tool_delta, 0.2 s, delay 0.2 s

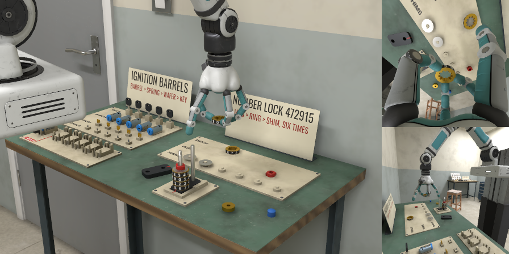R 66 462 1255, 0 100 0, 81 0 -59, 33, tips 0 -24 132, 90 -30 145, 15 20 132, -15 20 132, -89 -29 145. Base. Camera 593, -1 35 94, 100 1 0

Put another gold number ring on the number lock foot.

R469498500500500467485t500506496i500500500m496494497r504495497l500500500 B500500500
